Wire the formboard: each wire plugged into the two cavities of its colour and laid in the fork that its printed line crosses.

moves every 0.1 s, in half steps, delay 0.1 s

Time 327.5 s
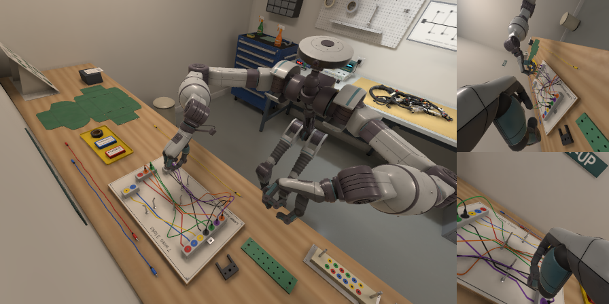C541 R466662400498600497432496427000t524548633i528565635m509554586e474617536 L552635334452579463573512432010t524464633i526420635m509446593e700618362

R498534499i500499499
R500552500
R499562502
R496568507
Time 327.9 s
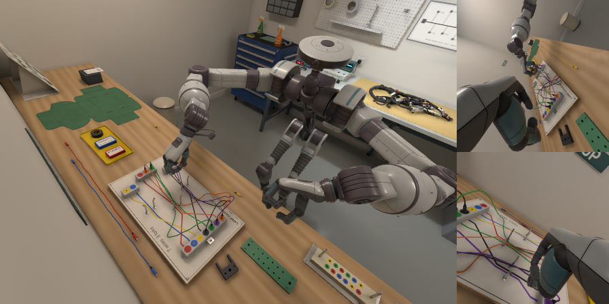C541 R466670400498600497432497427000t524548633i528565635m509554586e474621537 L552635334452579463573512432010t524464633i526420635m509446593e700618362

R492566511i501497499
R491556513t501509495i502490494
R493540510t503518490i504483489m500500499
R497520505t504522487i505480486m500500497
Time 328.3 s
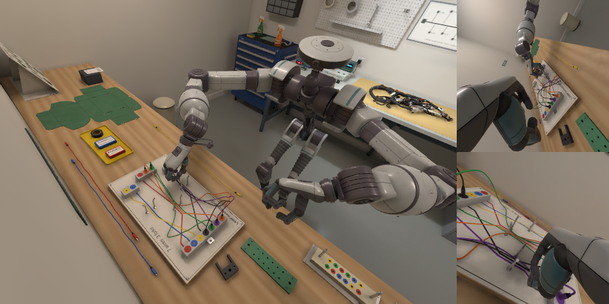C541 R464683402498600497432497427000t524549633i528563634m509554586e474626539 L552635335452579463573512432010t524464633i526420635m509446593e700618362

R499504502i504481487m500500496
R502488501m500500496
R500468500m500500497
R500438500m500501497
